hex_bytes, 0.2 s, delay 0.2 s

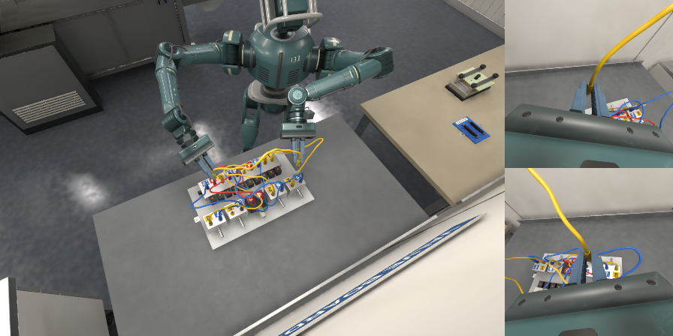R -120 753 407, 56 57 -61, -73 0 -68, 11. L 162 729 449, 3 47 -88, -100 0 -3, 11. Base. Camera 1955, 1 87 50, 100 -1 0

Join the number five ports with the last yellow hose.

66F7E1A02800800800FFF800800800800800800FFC800800800
